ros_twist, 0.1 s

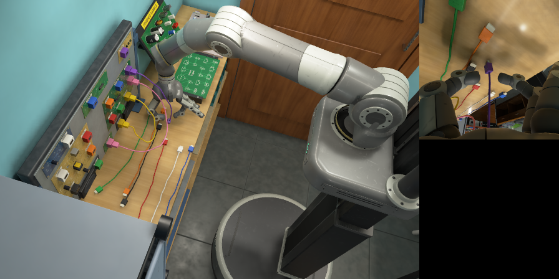R 632 -135 841, -16 21 -97, -83 -56 1, 32, tips 0 -29 158, 30 123 159, 0 27 160, -30 124 157. Base. Camera 342 651 1946, 8 -56 -83, -95 -31 11

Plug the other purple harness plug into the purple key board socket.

twist: {linear: {x: -0.013, y: 0.011, z: -0.065}, angular: {x: -0.05, y: 0.01, z: 0.06}}
gripper: {position: 0.032}
thumb: {thumb_x: 0.000, thumb_y: 0.000, thumb_z: 0.000}
index: {index_x: 0.000, index_y: 0.000, index_z: 0.000}
middle: {middle_x: 0.000, middle_y: 0.000, middle_z: 0.000}
ring: {ring_x: 0.000, ring_y: 0.000, ring_z: 0.000}
cmd_vel: {linear: {x: 0.000, y: 0.000}, angular: {z: 0.00}}
